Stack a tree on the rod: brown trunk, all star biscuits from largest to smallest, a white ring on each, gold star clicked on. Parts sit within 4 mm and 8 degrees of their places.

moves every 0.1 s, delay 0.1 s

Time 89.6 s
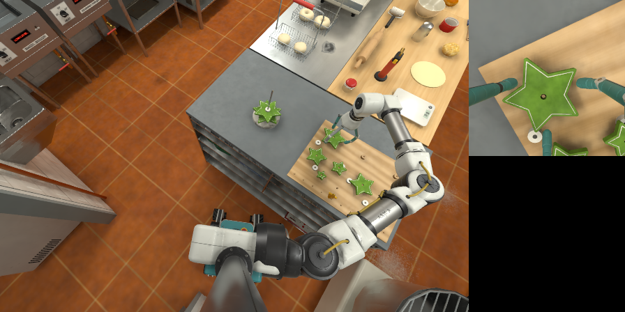C568 R625746373500600499498499400100t500444700i549529700m451529700e630657285

hold
hold
Rt500502500i498499500m501499500
Rt500504500i496498500m503498500
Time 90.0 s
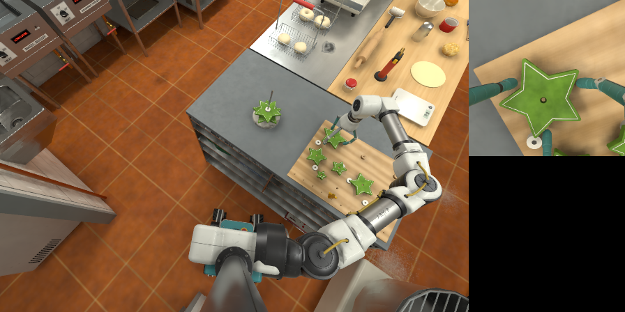C568 R625748373500600500498500400100t500444700i549528700m451528700e630658285

Ri496498500
Rt500504500i496497500m504498500
Rt500504500i496497500m504498500
Rt500504500i496497500m504498500
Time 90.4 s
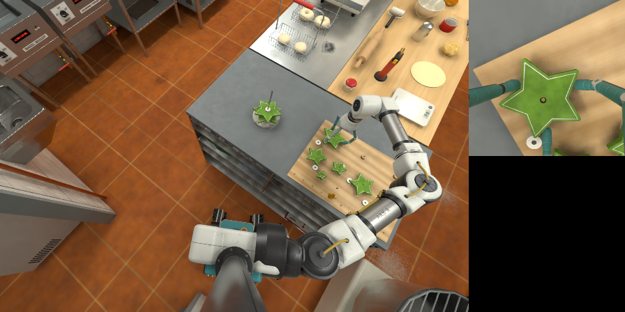C568 R625748373500600500498500400088t500450700i543525700m456526700e630658285

Rt500500499i496497500m504497500
Ri500500499
Rt500504499i496498499m503498499
Rt500510500i491494499m507496499
Rt500514499i486491498m512492498
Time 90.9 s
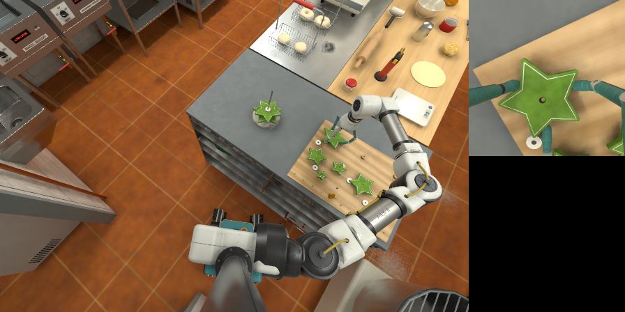C568 R625748373500600500497500400086t500449699i542525699m459524700e630658285

Ri488490498
Rm509492499
Rt500511499i492489499m505492499
Ri492488499m505491499
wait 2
R497485500
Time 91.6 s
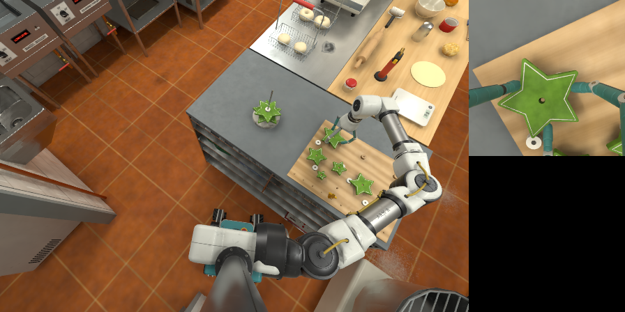C568 R625748373500600500497500400079t500451699i538524699m463523699e630658285

R494471501500502500500i493488499m504491499e500488502
R481458506500506500500
R467454511500511500500
R456452516500514500500
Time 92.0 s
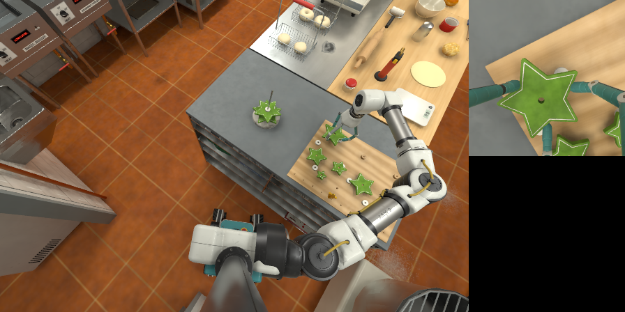C568 R621739374500600500493500400080t500450699i538523699m463522699e629654286

R452451518500515500500i494488498m504493499
R451451518500516500500
R452452517499516500500
R452452517499516500500i494489499m502492500
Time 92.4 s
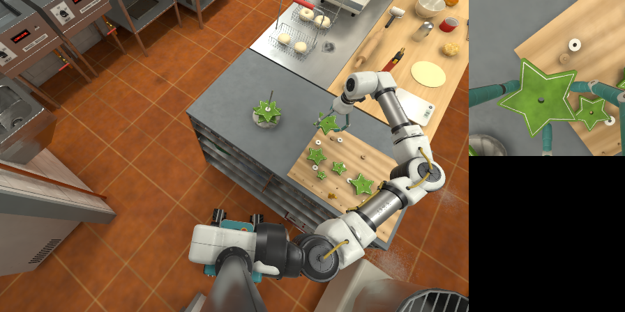C568 R605722381500600500475500403080t500449699i539522699m463522699e626648292

R452452518499516500500
R452452517500516500500
R452453517500515501500
R451454517500515501500e471477527
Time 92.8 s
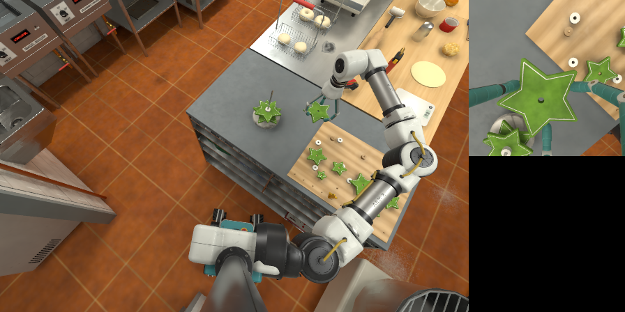C568 R587704388500600499455499411080t500449699i539522699m462522700e616640304

R450456518500514500500
R446462520500512500500
R442471521500509500500m502491499
R439482523500506500500
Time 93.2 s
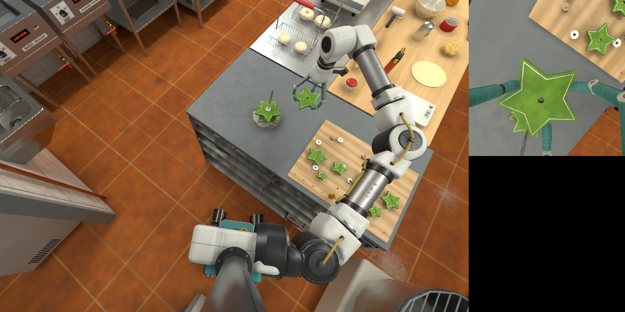C568 R570691395499600499442499419080t500449699i538522699m462521700e604632314

R437491523
R436497524
R437501523
R448507518
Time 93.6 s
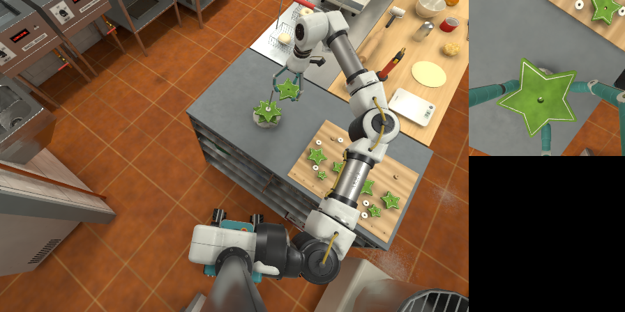C568 R548689403499600498440498420080t500449699i538522699m462521700e587630325

R462511513
R480510506
hold
hold
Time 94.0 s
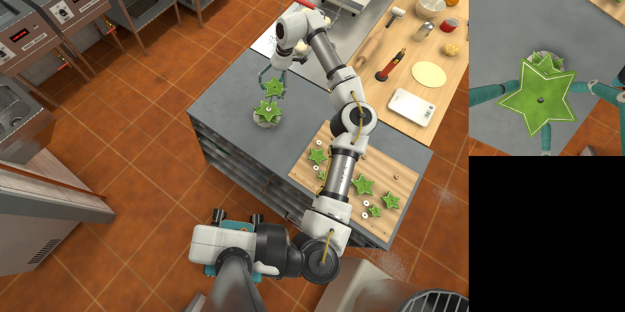C569 R540692407500600499440499420080t500449699i538522699m462521700e580632328

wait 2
R498499499
hold
R498499499500501500500
hold
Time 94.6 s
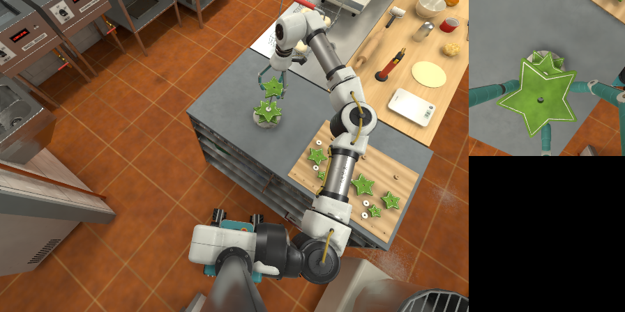C568 R539693407499600499440499420080t500449699i538522699m462521700e580632328

R498499498
hold
hold
hold
R499501498
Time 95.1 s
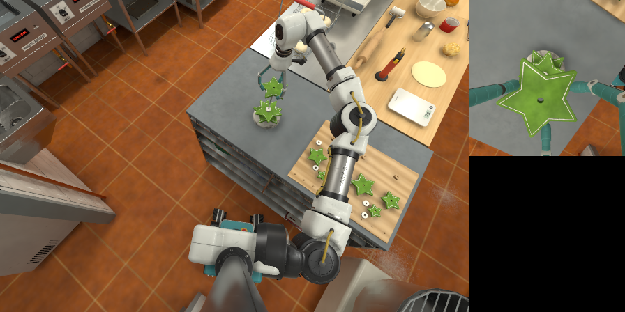C568 R539693407499600499439499421080t500449699i538522699m462521700e580632328

R499503497
R499506497
R499510498
R499520499
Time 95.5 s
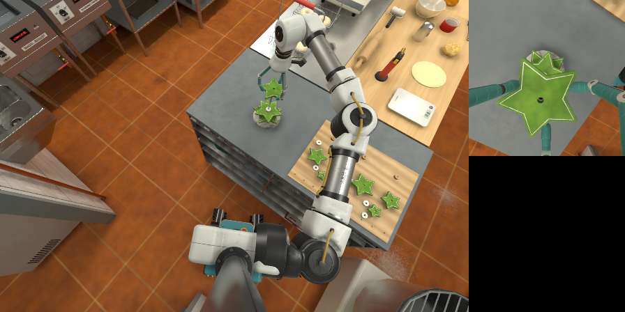C568 R539695406499600499439499421080t500449699i538522699m462521700e581633328

R499532499
R499547498
R499557499501500500500
R499562498
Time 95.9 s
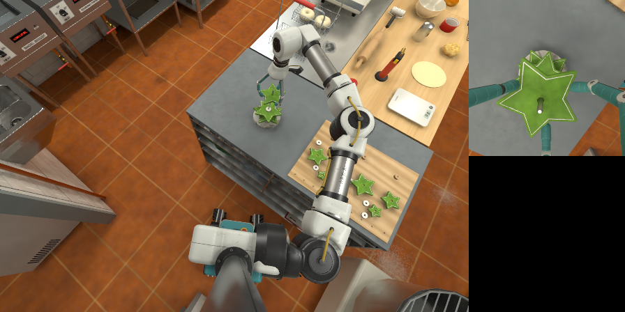C568 R539710406499600499439499421080t500449699i538522699m462521699e583641328

R499561499
R498550499
R498537499t500510499i496492499m502494499
R499520498t500503500i499497500m501498500
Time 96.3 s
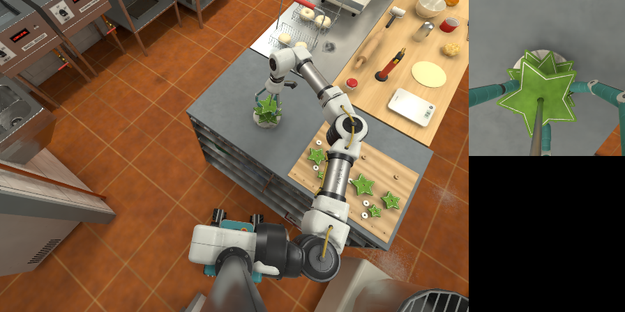C568 R539727406499600499439499421080t500449699i538522699m462521699e583649328

R499509498t500499500i501500500m499500500
Rt500499500i501501500m499501500
Rt500499500i502501500m498501500
Rt500499500i503501500m497501500
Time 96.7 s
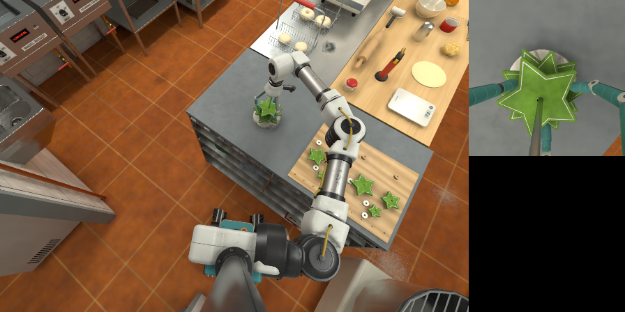C568 R539731406499600500439499421084t500446699i539524699m460522699e583651328

Rt500495500i507503500m494503500
Rt500494500i508504500m492505500
Rt500497500
Rt500501500m497503500
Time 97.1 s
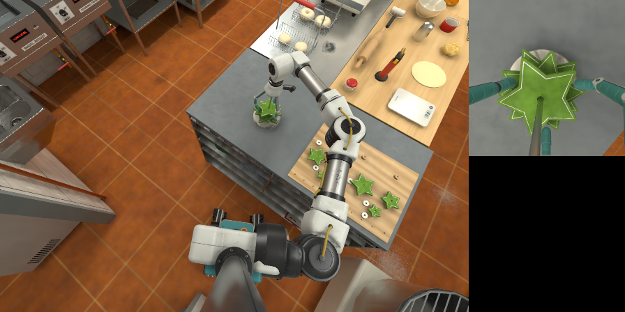C568 R539731406499600500439499421098t500441699i547527699m453526700e583651328

Rt500503500
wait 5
R499498499
hold
hold
R501488495
R504479488
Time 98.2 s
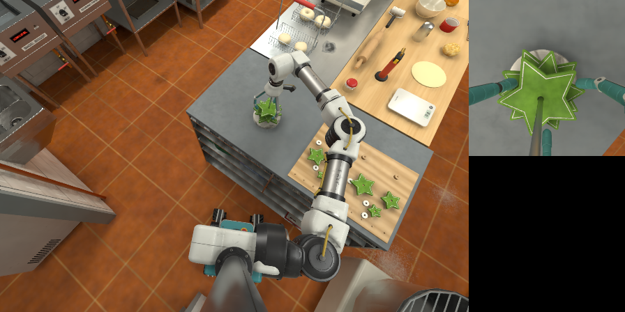C568 R539730406499600499439499421099t500443699i548528699m452528700e584651328

R511478472
R519485456
R529493449500498500500
R537497451499495500500t500503500i497498500m502499500
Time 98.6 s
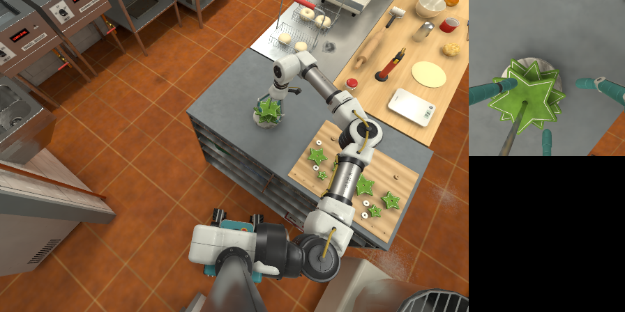C568 R546725394499600500440500420099t500443699i548528699m452528700e598647321

R545503460499491500500t500509500i493496500m507496500
R552507469499488500500t500512500i490494500m510494500e541501466
R556510476499486500500t500512500i490494500m510494500
R558510478499486499500t500512500i490494500m510494500
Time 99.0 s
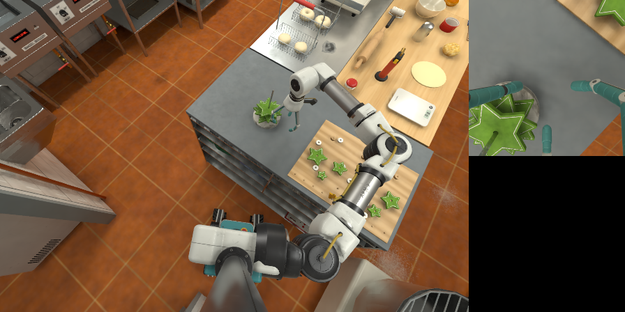C568 R560726383499600500448500414078t500455699i539523699m460523700e610648312

R558511479499486499500t500512500i490494500m510494500
R558511479500485499500t500512500i490494500m510494500
R558511479500485500500t500511500i490494500m511494500
R558510478500485500500t500504499i495497499m505497499
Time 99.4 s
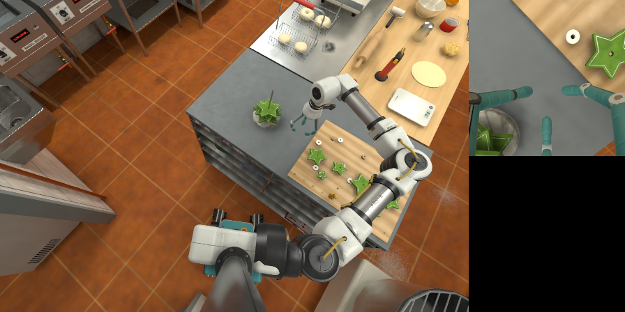C568 R580731376500600500464500407048t500471699i526515699m473515700e621649300

R557512479500486500500t500501500i499500500m501499500
R553516480500487499500t500501500i499499500m501499500
R541521485500490499500t500506500i493496499m507496499
R526523490500494499500t500501500i499499500m502499500
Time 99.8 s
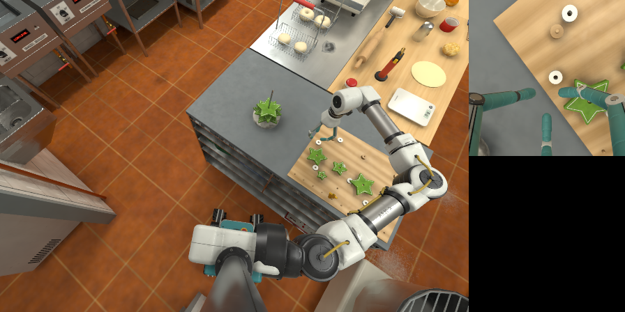C568 R600736370500600500480500402038t500475699i522513699m478513699e629651287

R512518494500497500500t500502500i497499500m503498500
Rt500498501i502501501m498501501
hold
hold
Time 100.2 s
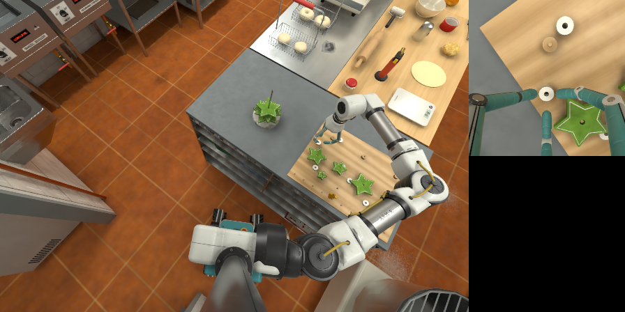C568 R604742368500600500484500401034t500476700i520512699m480511700e631654284

R499504499500500499500m499501500
R499509500
R498513500e498501504
R498513500e499503501
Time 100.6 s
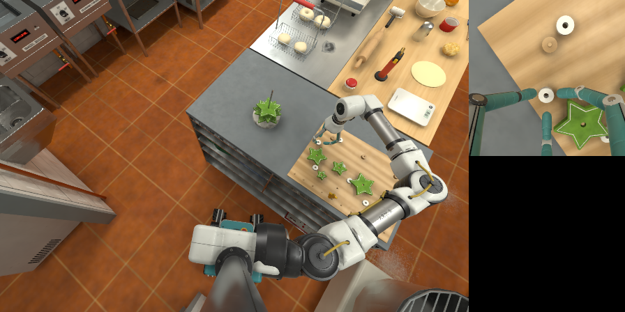C568 R605744368500600500484500401035t500476700i521512700m479512700e630654284

R498513500e499504501
R499513498
R499509499
hold
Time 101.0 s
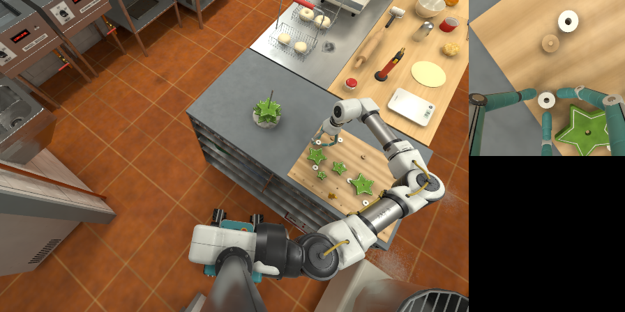C568 R605749368500600500484500401035t500476700i521512700m479512700e630655285

hold
Rt500504500i497499500m503498500
Rt500506500i496498500m505497500
Rt500506500i496498500
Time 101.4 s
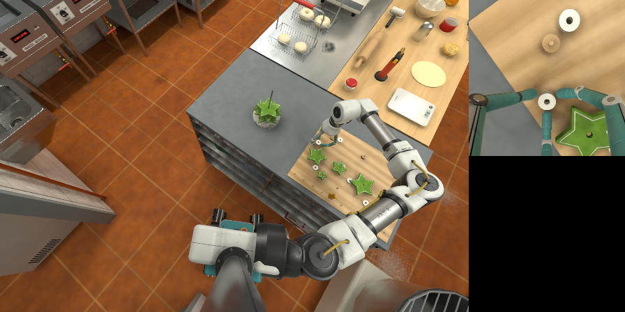C568 R605750368500600500484500401029t500480700i518511700m482511700e630656285

Rt500506500i496497500m505497500
Rt500506500i496497500m505497500
Rt500502499i498499499m502499499
Rt500506497i493496497m507496497
Ri492495497m507495497
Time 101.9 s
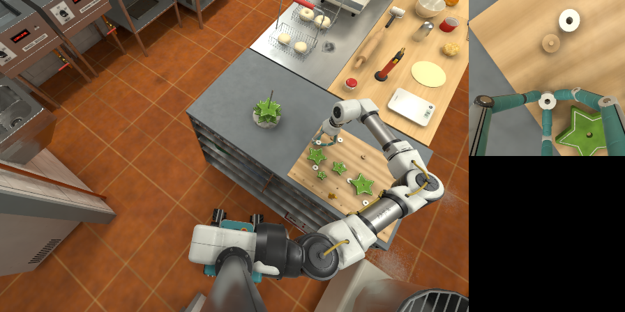C568 R605750368500600500484500401023t500483700i516510700m484509700e630656285

hold
hold
R498485499i494496498
R497471500
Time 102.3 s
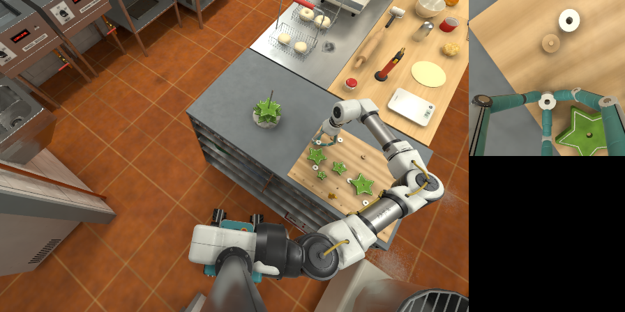C568 R605749368500600500484500401022t500484699i515509699m485509700e630656285

R488456506
R477449512
R466448520
R460450523
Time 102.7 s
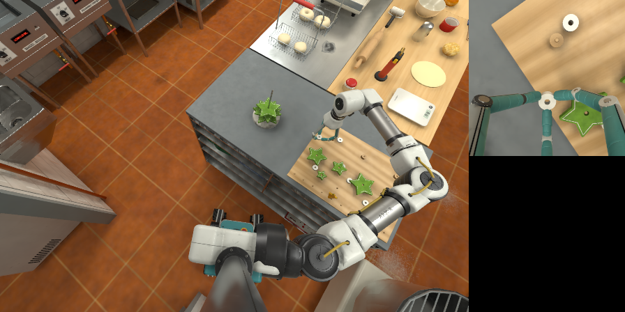C568 R598733372500600500484500401022t500484699i515509699m485509700e628651288

R458451525
R457451525499500500500
R456452525
R456452526e470478534
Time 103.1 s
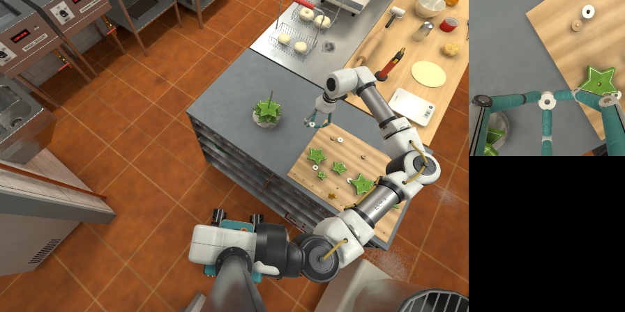C568 R584717381500600499484499401022t500484699i515509699m485509700e620645300

R456452525
R457452525
R456453525
R455455526499500499500
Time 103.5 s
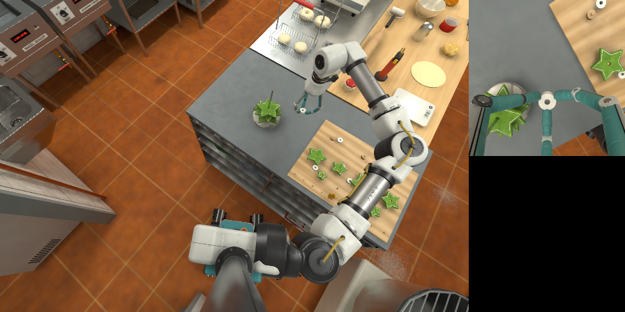C568 R570701390500600499484499401022t500484699i515509699m485509700e609637311

R452460528
R448467530
R445479532
R445491532
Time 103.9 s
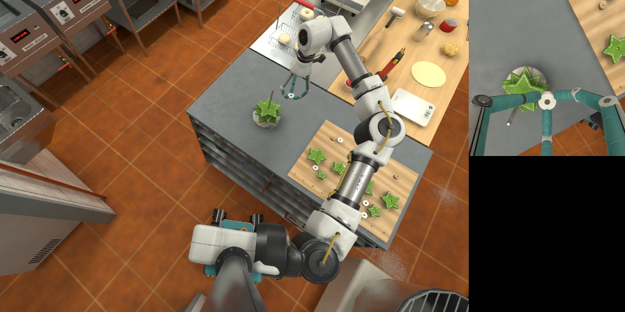C568 R553689401501600497484497401022t500484699i515509699m485509700e590631323

R454503526501500500500
R466512519
R481511510
hold
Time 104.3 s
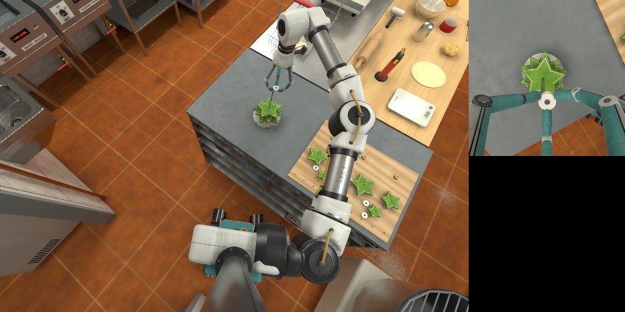C569 R541692408501600497484498401022t500484699i515509699m485509700e577632329

hold
hold
R500501499500500501500
R499504499498500501500
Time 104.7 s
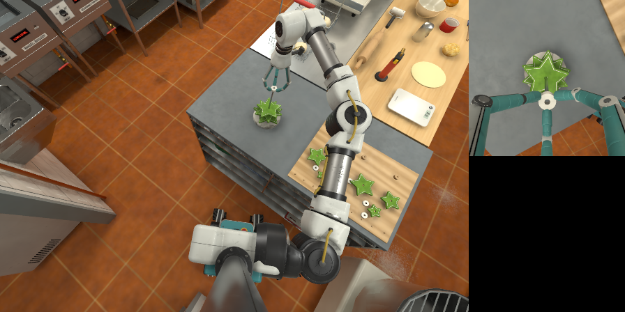C568 R540692409500600498484498401022t500484699i515509699m485509700e577633329

R499507499498500501500
R499510499
R499519499
R499531498
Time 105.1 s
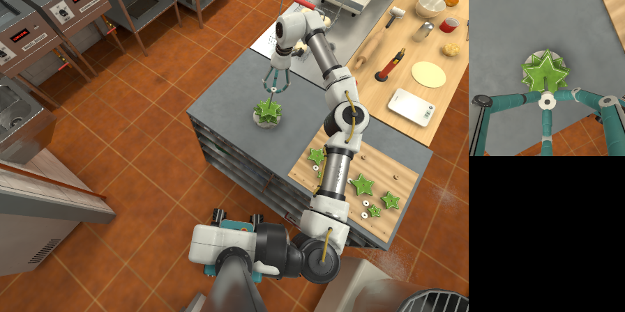C568 R540696409499600496484496401022t500484699i515509699m485509700e576635330

R499545498
R499555499t500505499i494495498m507495497
R499561499
R499560499
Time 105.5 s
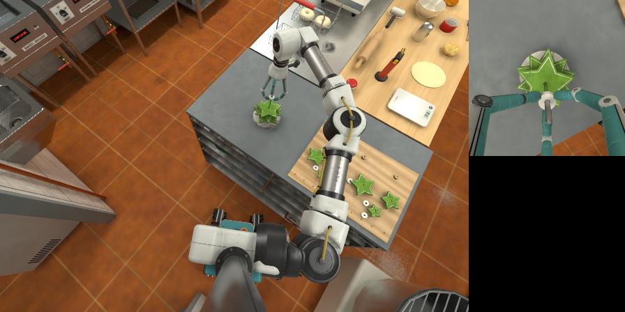C568 R540711409500600496484496401022t500484699i515509699m485509699e578641330

R499549498
R499535498t500504499i495496498m505497498
R499519499t500501500i498499500m502499500
Rt500499500i500501500m499500500
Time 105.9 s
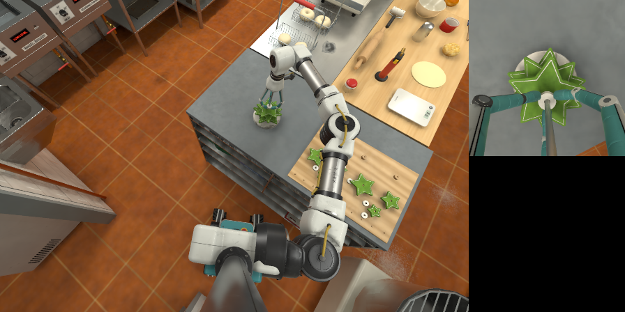C568 R540729408500600496484496401023t500483700i516509699m485509699e579651330

Rt500499500i501501500m499501500
Rt500498500i502501500m499501500
Rt500498500i502501500m498501500
Rt500496500i503501500m497501500
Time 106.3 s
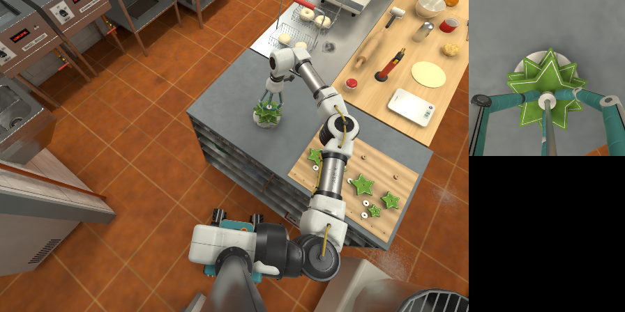C568 R540729409500600496484496401026t500481700i517510700m483510699e579651330

Rt500497500i502501500m498501500
Ri501500500
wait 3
R503488495t500495500i503502500m497502500
R510479489m496502500
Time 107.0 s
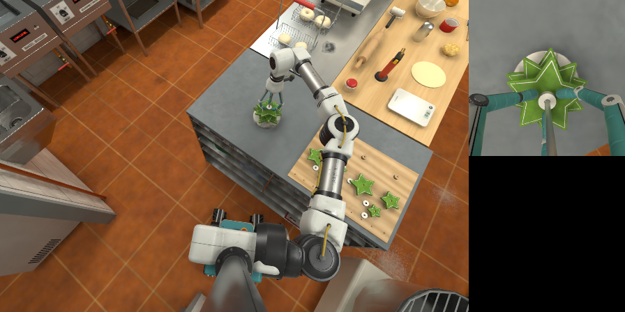C568 R540729409500600496484496401032t500478700i520511700m481511699e579651330

R525477478i503502500
R538483466t500499500m498501500
R548492458t500494500i506503500m494503500
R550497455500501500500t500488500i510506500m490506500e558496464
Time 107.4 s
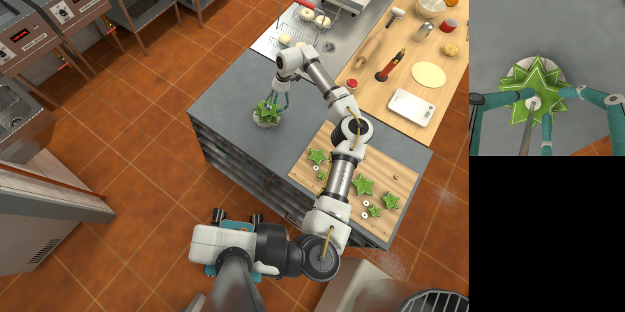C569 R550723401500600497484497401042t500473700i523514700m476514700e596647322

R550502454t500485500i514508500m487508500e555498460
R549504453t500484500i514508500m486508500
R549505453500501500500t500487500i512507500m488507500
R549505454
